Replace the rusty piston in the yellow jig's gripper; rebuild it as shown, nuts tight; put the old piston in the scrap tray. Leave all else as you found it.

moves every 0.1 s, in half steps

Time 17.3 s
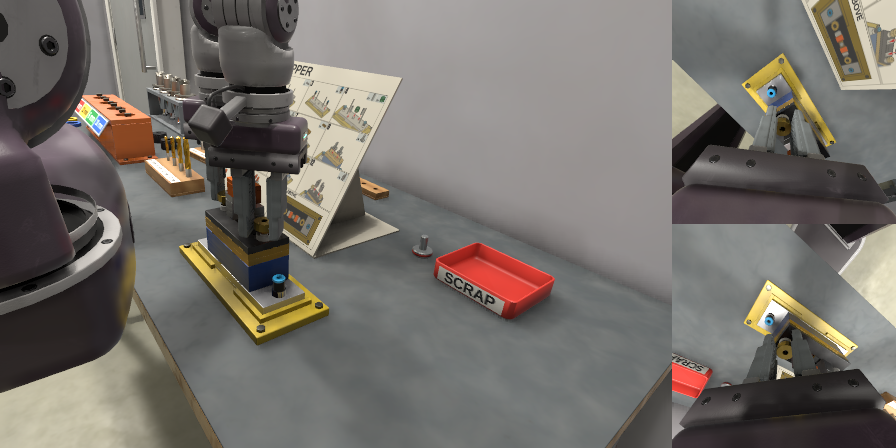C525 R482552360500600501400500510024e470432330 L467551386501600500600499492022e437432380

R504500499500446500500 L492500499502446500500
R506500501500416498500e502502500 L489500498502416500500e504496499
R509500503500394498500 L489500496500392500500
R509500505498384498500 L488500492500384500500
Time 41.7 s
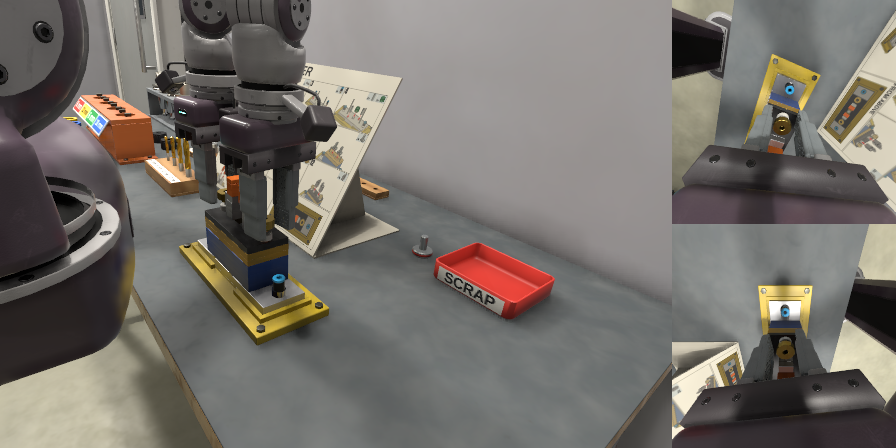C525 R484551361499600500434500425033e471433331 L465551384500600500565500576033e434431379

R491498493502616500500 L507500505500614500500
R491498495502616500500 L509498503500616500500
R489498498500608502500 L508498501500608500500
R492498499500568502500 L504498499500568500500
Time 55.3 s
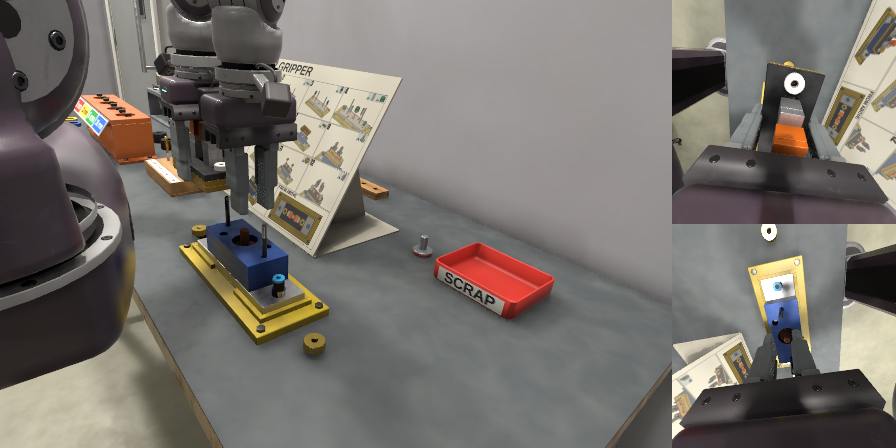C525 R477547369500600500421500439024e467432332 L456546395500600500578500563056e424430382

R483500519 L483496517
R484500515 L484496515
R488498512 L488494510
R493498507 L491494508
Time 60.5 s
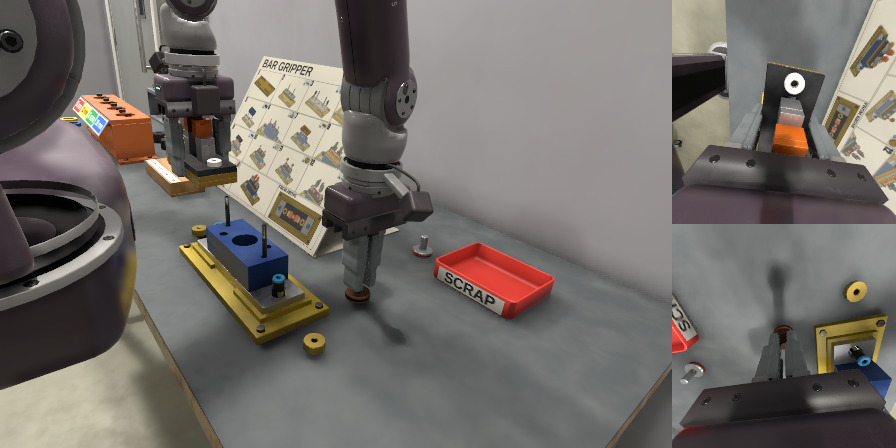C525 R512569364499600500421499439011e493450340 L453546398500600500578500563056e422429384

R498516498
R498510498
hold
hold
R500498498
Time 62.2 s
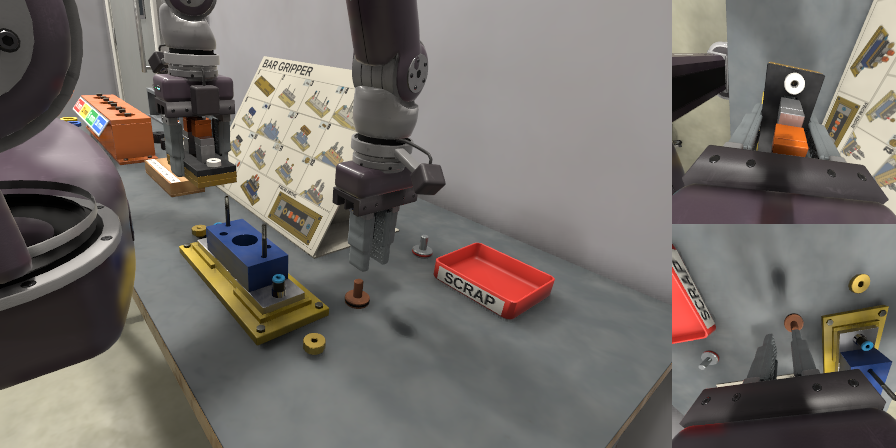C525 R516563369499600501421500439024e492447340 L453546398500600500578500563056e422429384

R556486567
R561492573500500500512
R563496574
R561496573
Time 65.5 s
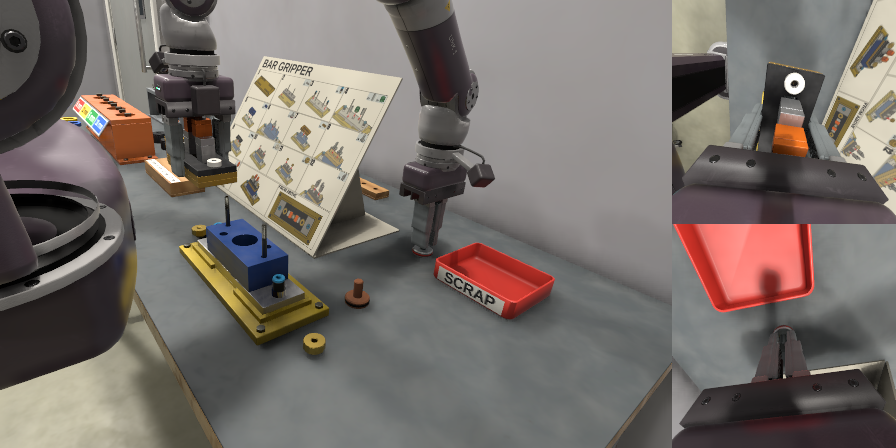C525 R540570400499600500421500439011e504474355 L453546398500600500578500563056e422429384

R493442493
R484430489
R467432475
R451444462
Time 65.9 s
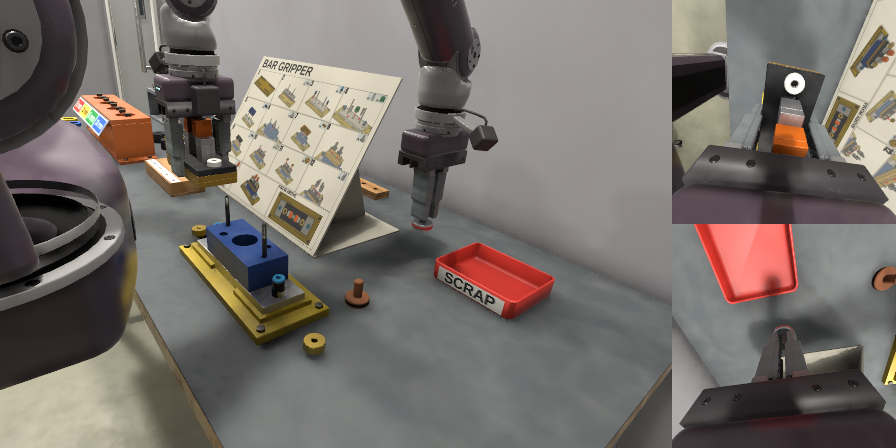C525 R536557398500600501421500439011e500462352 L453546398500600500578500563056e422429384

R435456450
R423462442
R419464439
R419466439
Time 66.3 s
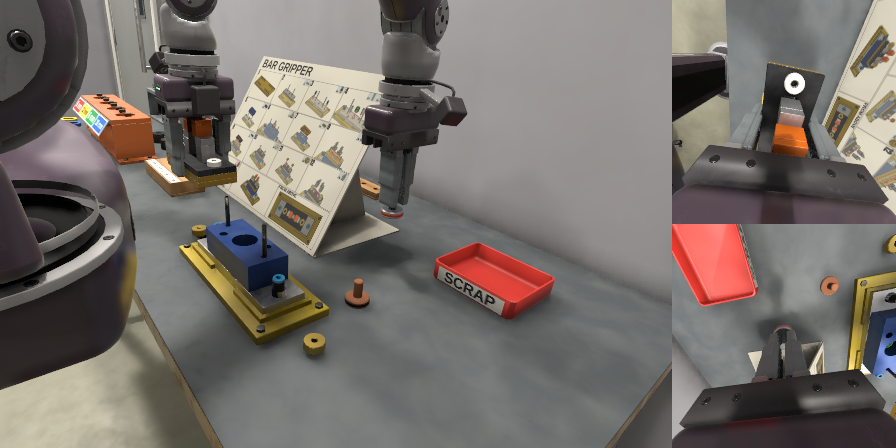C525 R521549386500600501421501439011e490446343 L453546398500600500578500563056e422429384

R414470446
R409474453
R403478466
R399482479
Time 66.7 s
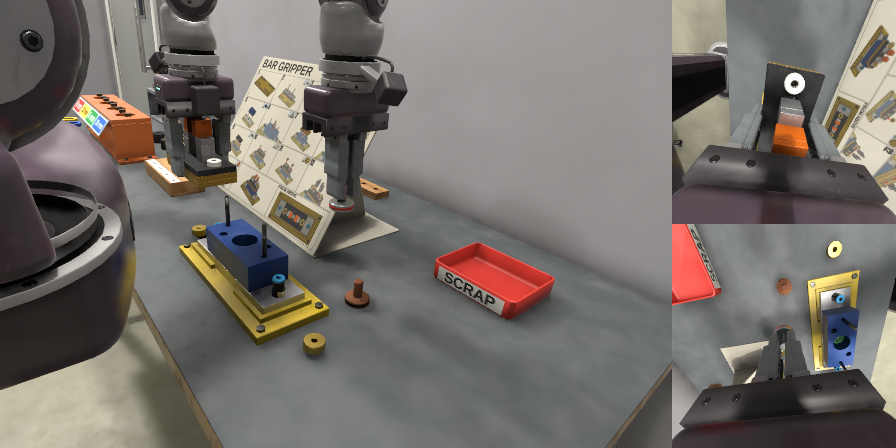C525 R502544376501600501421501439011e478436335 L453546398500600500578500563056e422429384

R396486485
R398490487501500504500
R411500489
R427512490
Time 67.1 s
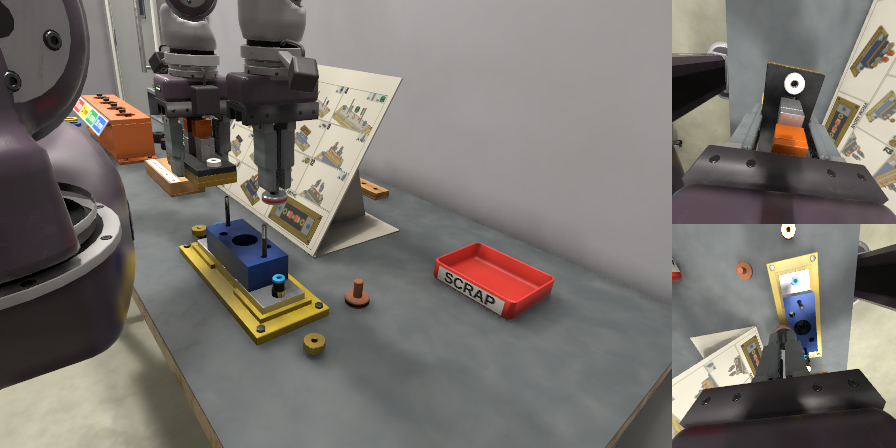C525 R481542374500600501421500439011e468432331 L453546398500600500578500563056e422429384

R450530492
R471542495
R486540498
R494528499
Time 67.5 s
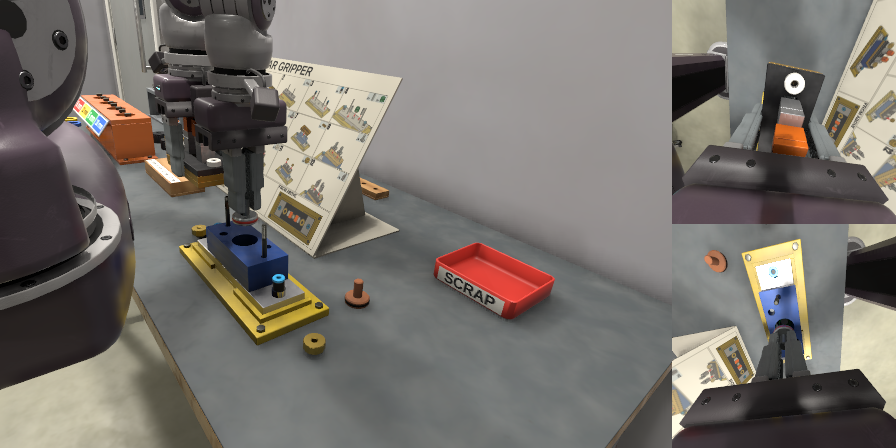C525 R474550373499600500421499439011e466435335 L453546398500600500578500563056e422429384

R497518496
R497510496
R498504498
hold
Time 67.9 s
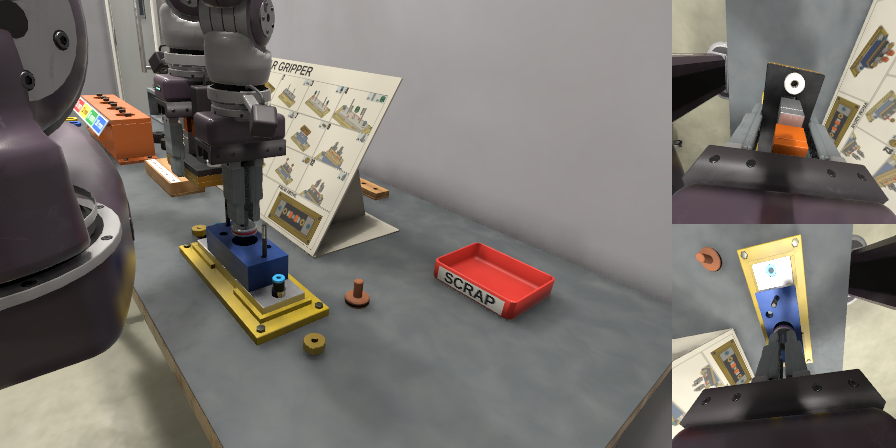C525 R474553373499600500421499439011e466437337 L453546398500600500578500563056e422429384

hold
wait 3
R500500498
R501504496
R501508496
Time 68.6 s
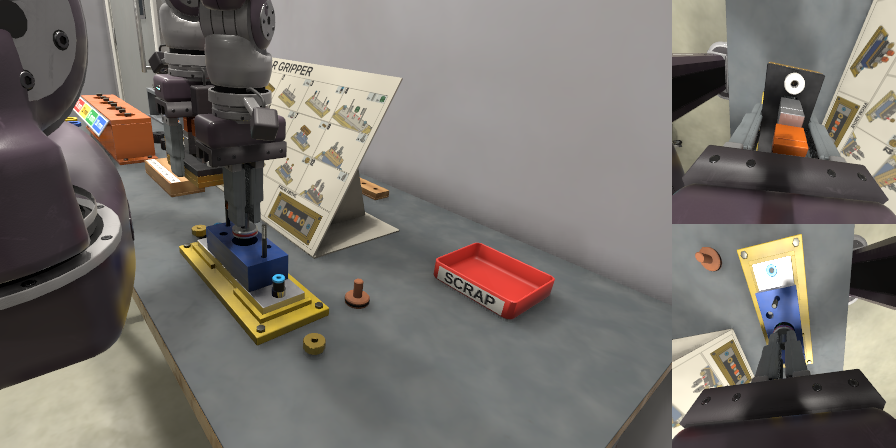C525 R474554373499600500421499439011e466437338 L453546398500600500578500563056e422429384

R500508498
R500508498
R500508498
R500508498
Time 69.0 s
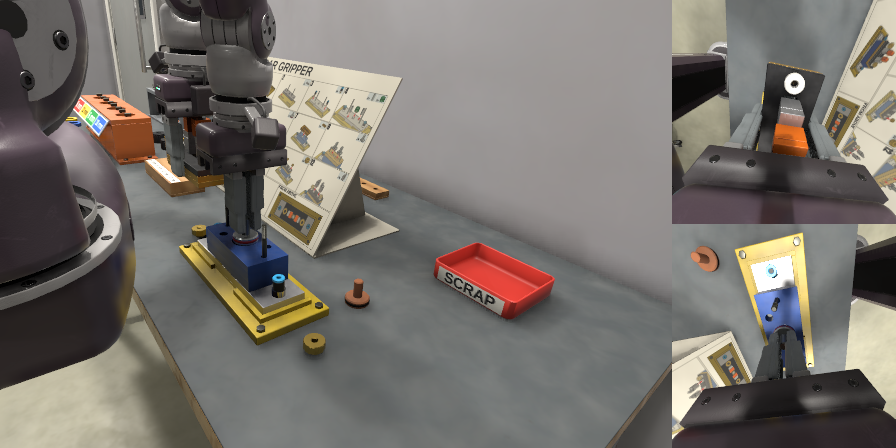C525 R474556373499600500421499439011e467438339 L453546398500600500578500563056e422429384

R498506498
R500498498
hold
hold
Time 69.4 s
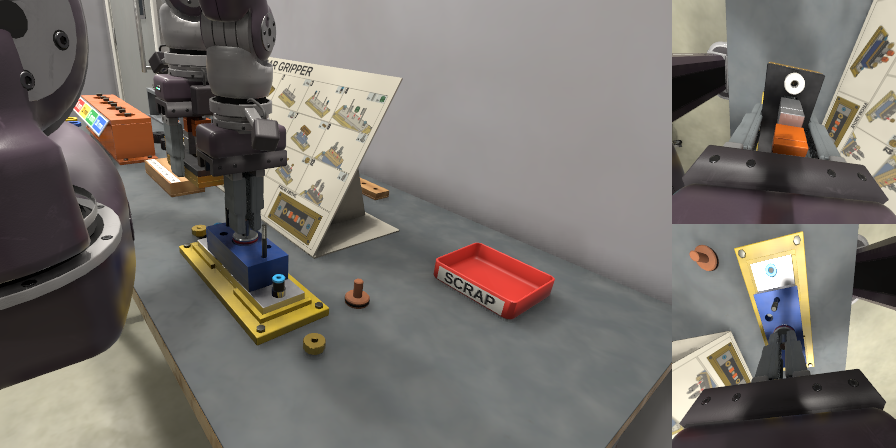C525 R474556373499600500421499439011e467439340 L453546398500600500578500563056e422429384

hold
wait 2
R498498498
R496500499
hold
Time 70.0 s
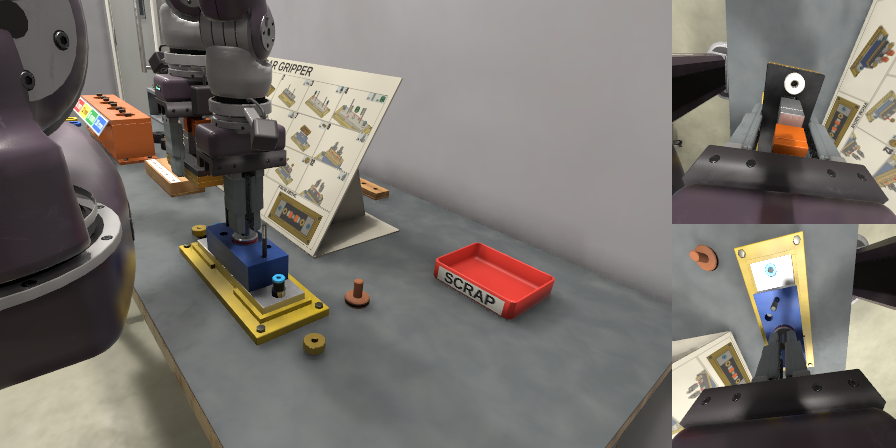C525 R474557373499600500421500439011e467439340 L453546398500600500578500563056e422429384

R497498496
R499498494
R501498494
R503498495
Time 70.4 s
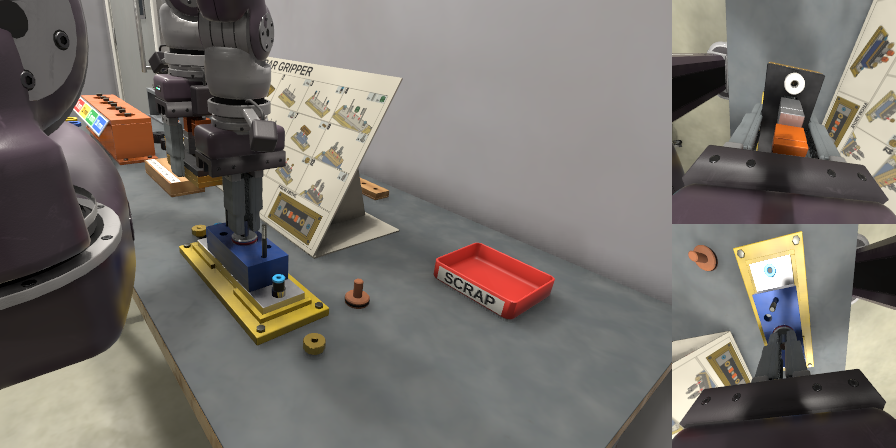C525 R474557373499600501421500439011e467439339 L453546398500600500578500563056e422429384

R504498497
hold
R502498500
R500498502
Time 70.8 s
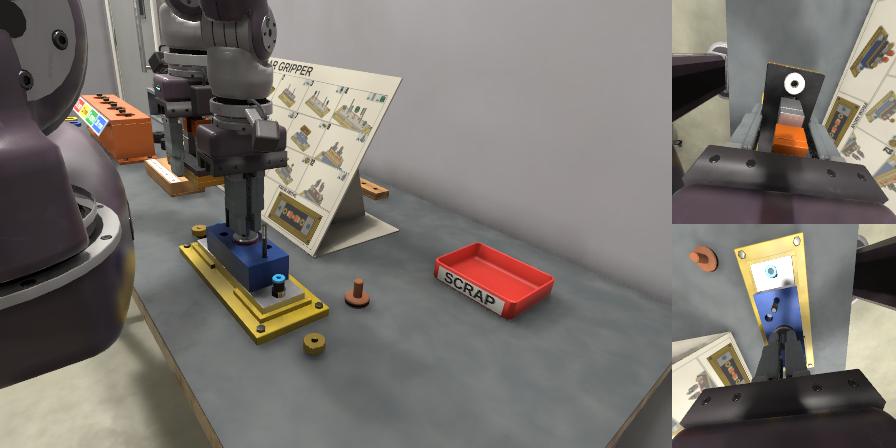C525 R474557373499600500421499439011e467439340 L453546398500600500578500563056e422429384

hold
R498498500
R496498499
R498498498
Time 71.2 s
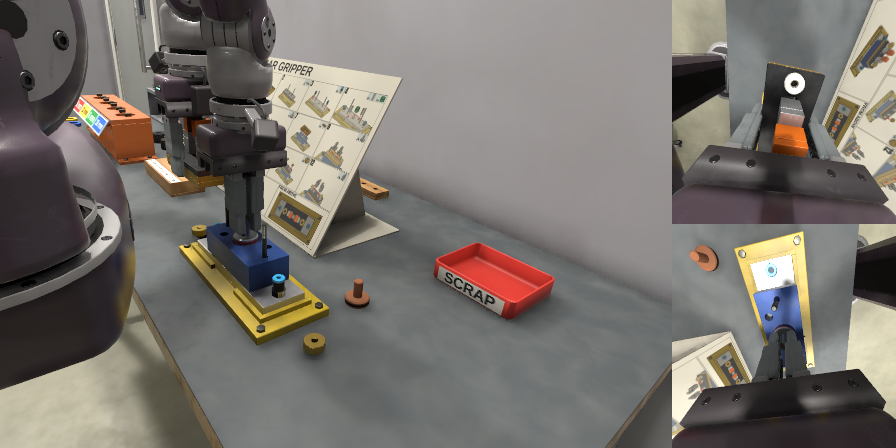C525 R474557373499600500421499439011e467439340 L453546398500600500578500563056e422429384

R499498496
hold
hold
hold
R500500498
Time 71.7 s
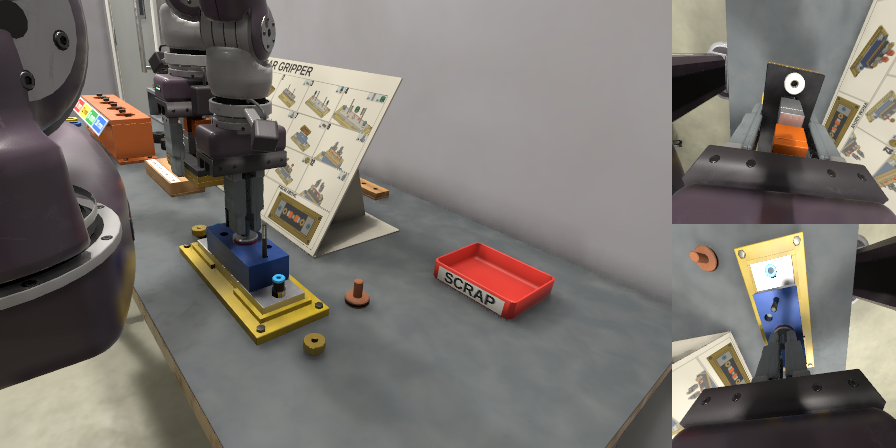C525 R474557373499600500421500439011e467439340 L453546398500600500578500563056e422429384

R500504498
R500506498
R500508498
R500508498
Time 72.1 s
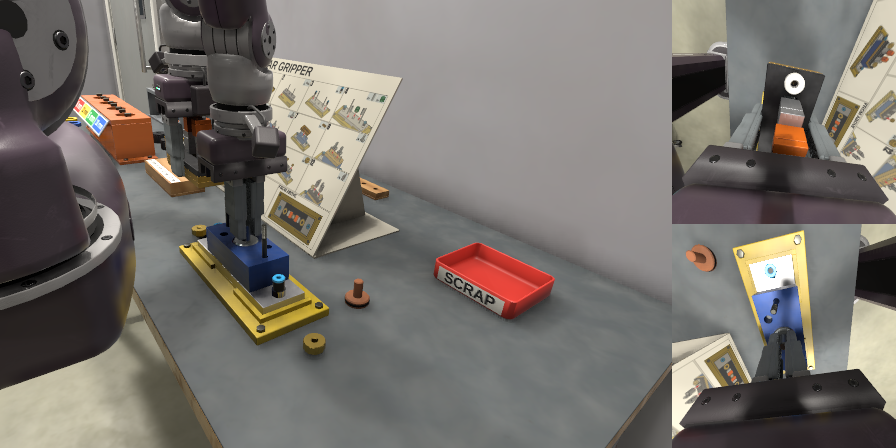C525 R474559373499600500421499439011e467440341 L453546398500600500578500563056e422429384

R498506498
R498506498
R500508498
R499506496
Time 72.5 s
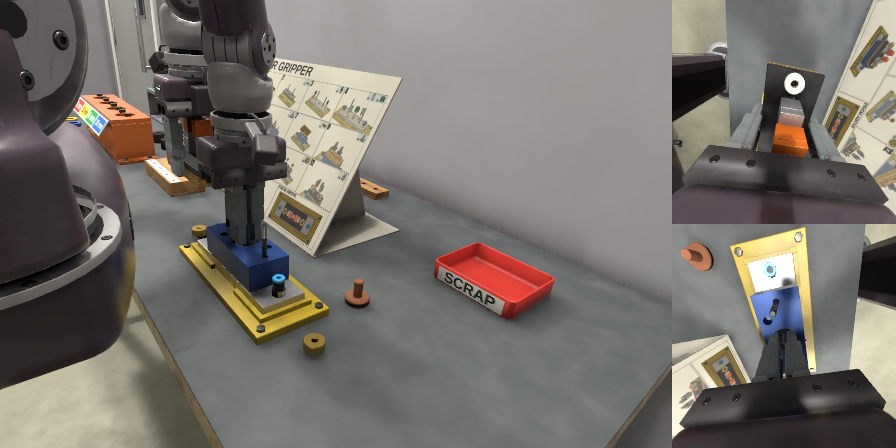C525 R474561373499600500421499439011e467441342 L453546398500600500578500563056e422429384

hold
R500498498
hold
hold
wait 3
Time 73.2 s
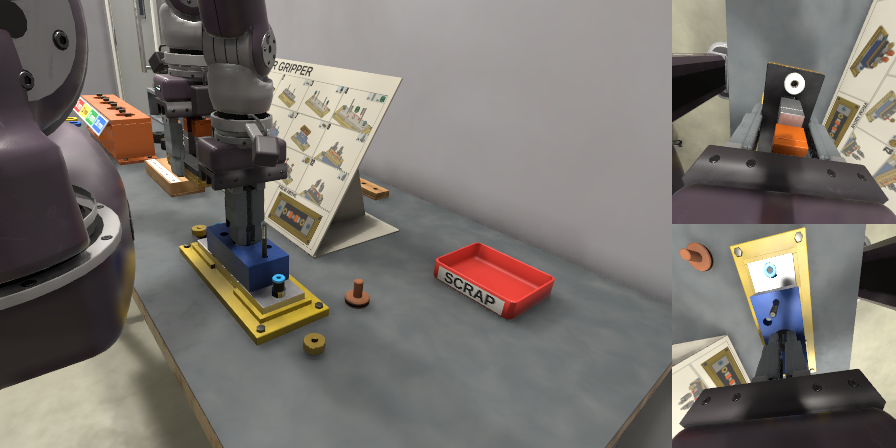C525 R474561373499600500421499439011e468441342 L453546398500600500578500563056e422429384

R498498498500500500513
hold
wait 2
R499498496
R499484496
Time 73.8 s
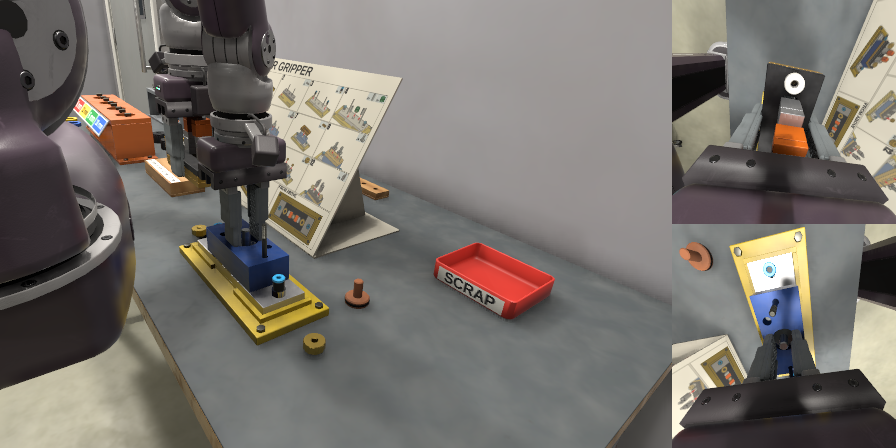C525 R474560373499600500421499439024e468441342 L453546398500600500578500563056e422429384

R500466498
R503450493
R508440486
R519450470
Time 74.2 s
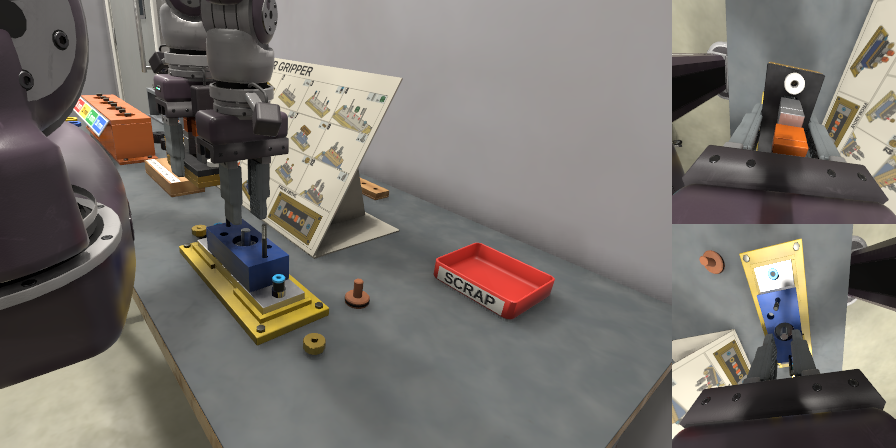C525 R475551371499600501421500439024e466435335 L453546398500600500578500563056e422429384

R533470454
R548486435 L503494493
R559496421500500498500 L508494488
R562508414 L513494482
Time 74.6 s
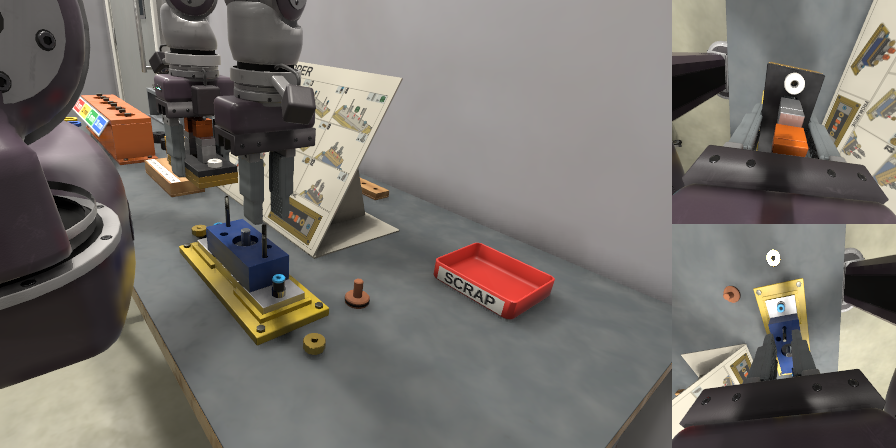C525 R485547359499600501421500439024e470431325 L454546397500600500578500563056e423429383

R559518417498500498516 L515496479
R554538426 L517496479
R550560435 L518494477
R536572449 L518494477
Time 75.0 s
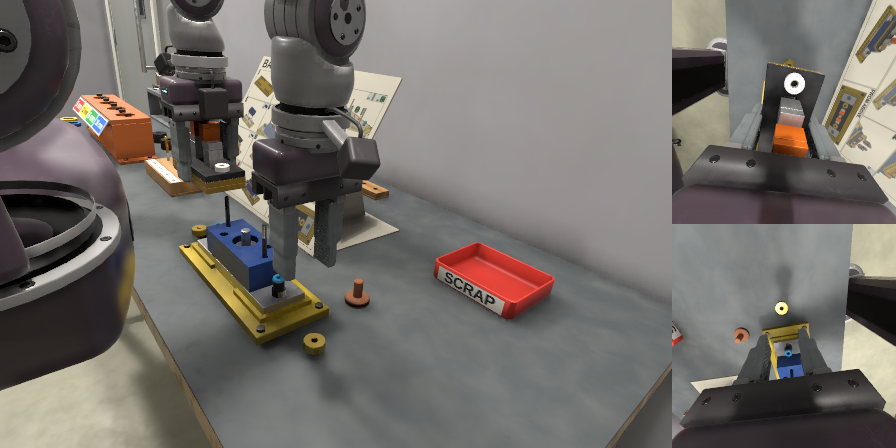C525 R495553345498600501421499439040e479434322 L457546393500600501578500563056e425430381

R525572465 L516496477
R513556480500500498500 L516496477
R504540489 L516494477
R501526496 L516494477
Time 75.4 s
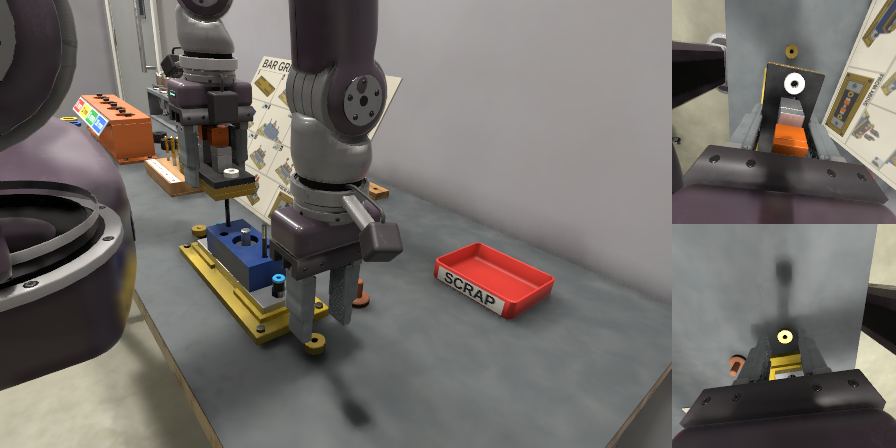C525 R501568339499600501421499439040e489443327 L462546388500600500578500563056e427430379

R497516496 L516496477
R500506498 L516496477
L516494477
L516494477
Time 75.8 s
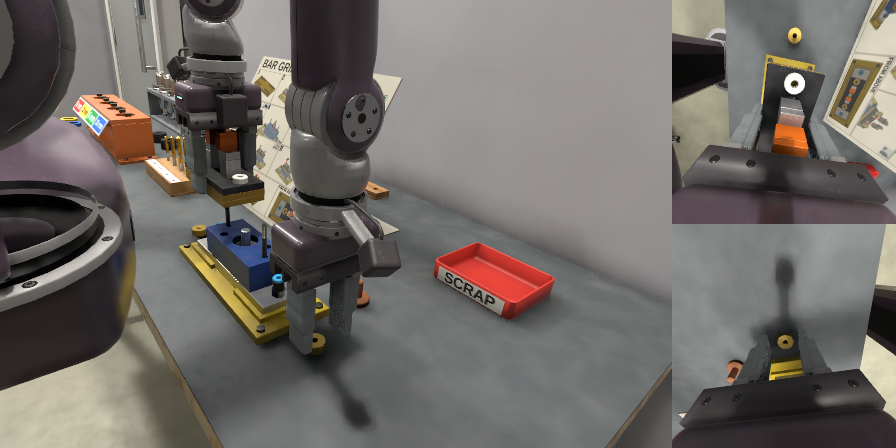C525 R501570338499600501421500439040e490445328 L466546383500600500578500563056e429431377

L516496477
L516496477
L517494479
L516494477
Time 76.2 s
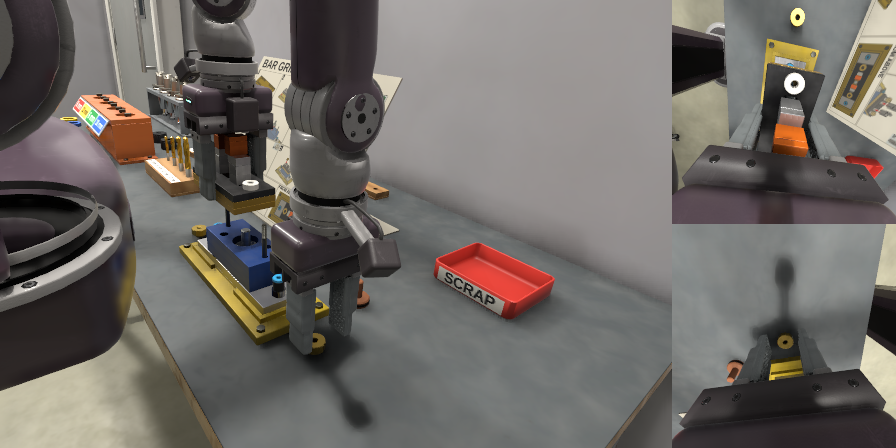C525 R501570338499600501421500439040e490445328 L470546378500600500578500563056e432432375

L516496477
L517494479
L513494482
L510494486
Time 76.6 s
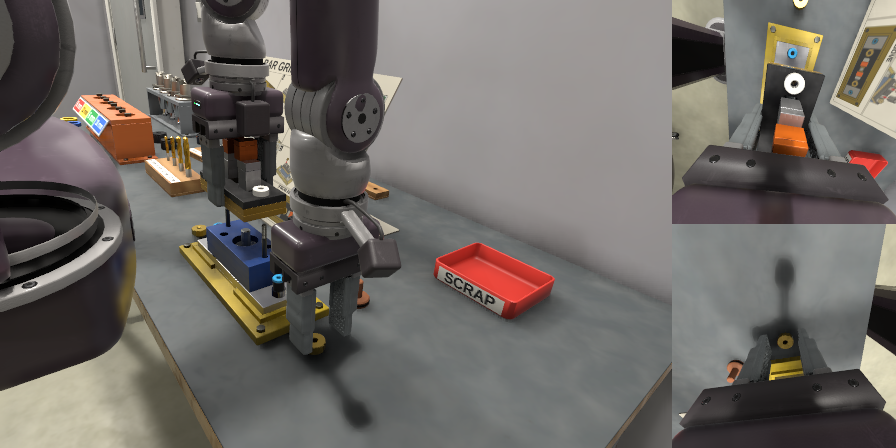C525 R501570338499600501421500439040e490445328 L474546373500600500578500563056e434433373

L506494489
hold
L498496498
hold
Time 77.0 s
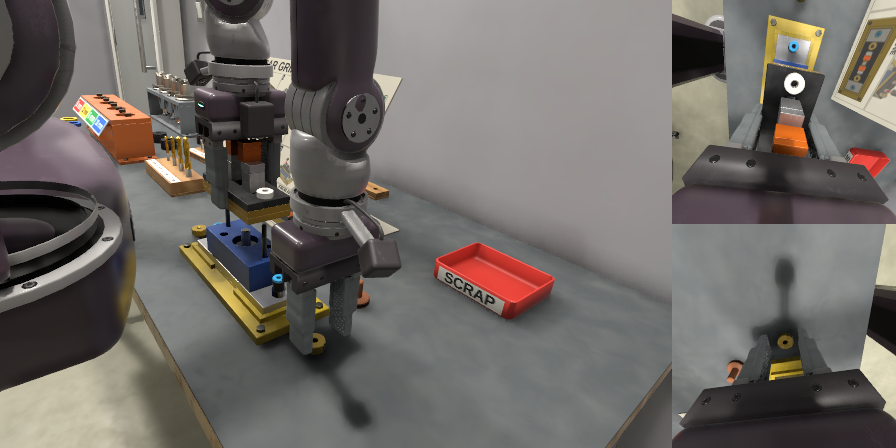C525 R501570338499600501421500439040e490445328 L475546372500600500578500563056e435433373

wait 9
L496496501
L496500499
L498504498
L498504498
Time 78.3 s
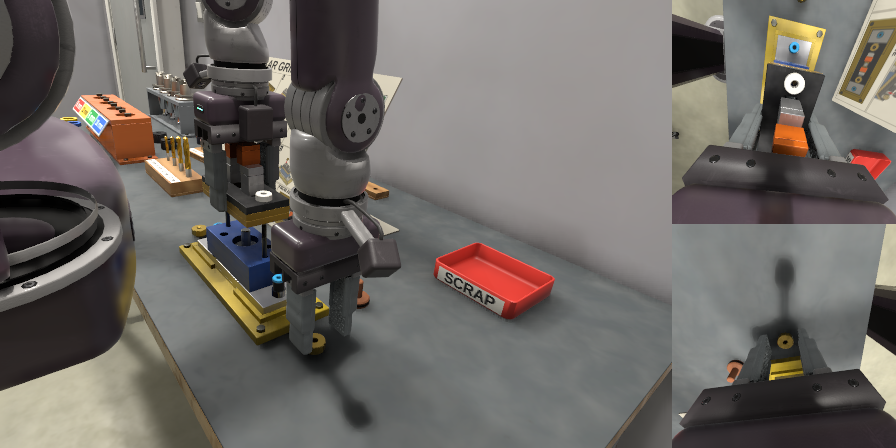C525 R501570338499600501421500439040e490445328 L475548372500600500578500563056e436433373

L498504498
L498504498
L498504500
L498504500
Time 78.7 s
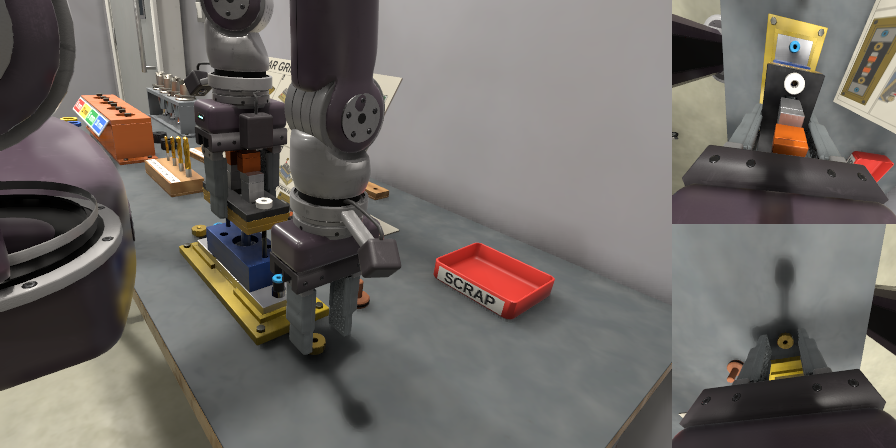C525 R501570338499600501421500439040e490445328 L475550372500600500578500563056e437435373

L498506498
L498506498
L498504498
L498504500
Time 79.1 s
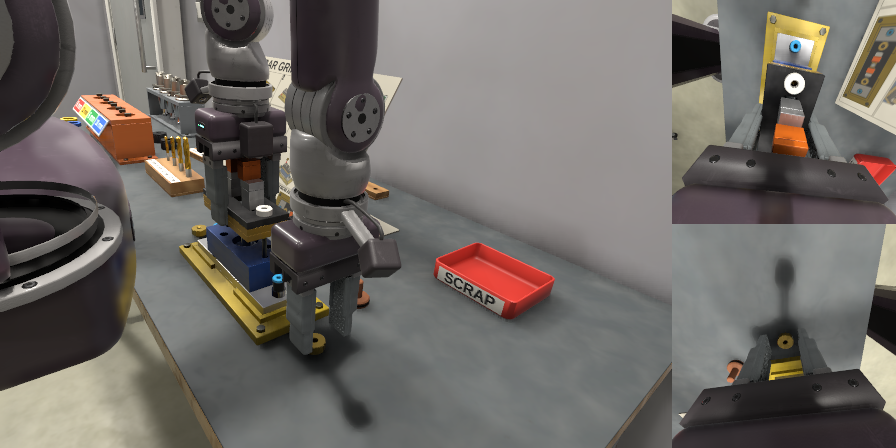C525 R501570338499600501421500439040e490445328 L475552372500600500578500563056e439436373

L498502500
hold
L498496500
L496496499
hold
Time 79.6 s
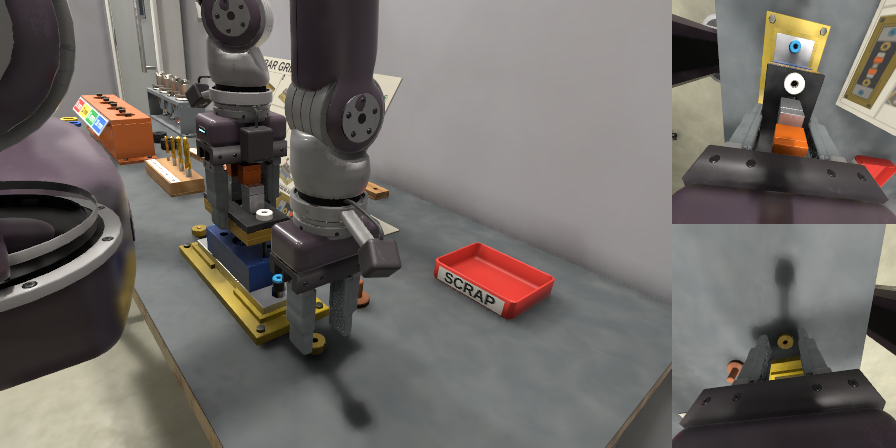C525 R501570338499600501421500439040e490445328 L475553372500600500578500563056e440436373

L500496498
L500498498
L498498500
hold
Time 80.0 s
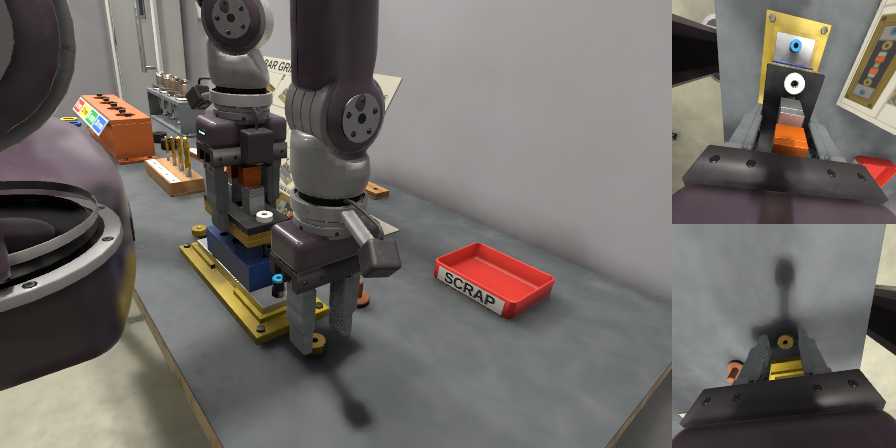C525 R501570338499600501421500439040e490445328 L475554372500600500578500563056e440437373

L496496499
hold
L498498498
L498500500
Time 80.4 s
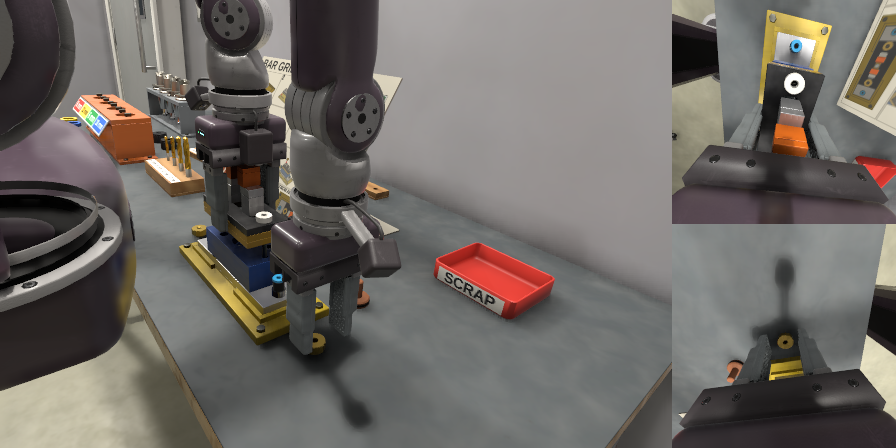C525 R501570338499600501421500439040e490445328 L475554372500600500578500563056e440437373

L498502500
L498502498
L498502498
L498502500
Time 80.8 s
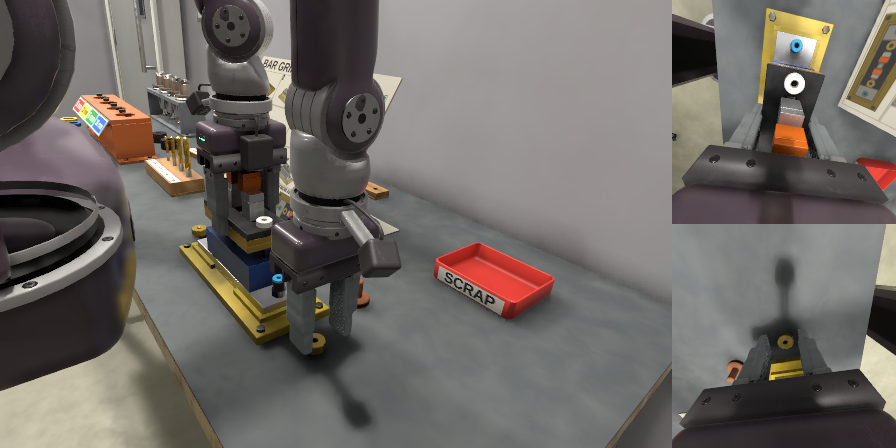C525 R501570338499600501421500439040e490445328 L475556372500600500578500563056e441438373

L498502500
L498502498
hold
L498496500
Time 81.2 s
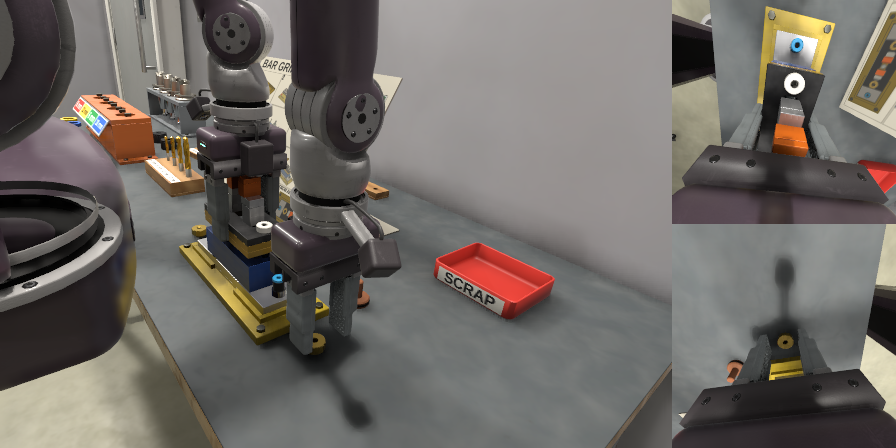C525 R501570338499600501421500439040e490445328 L475557372500600500578500563056e442439373

L496496501
hold
L498496498
L500496498
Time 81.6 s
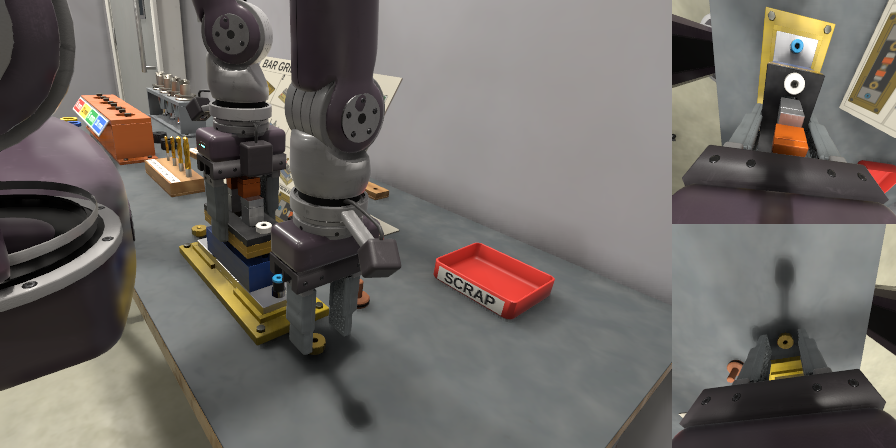C525 R501570338499600501421500439040e490445328 L475557372500600500578500563056e442439373

L498498500
hold
L498496498
L497496496
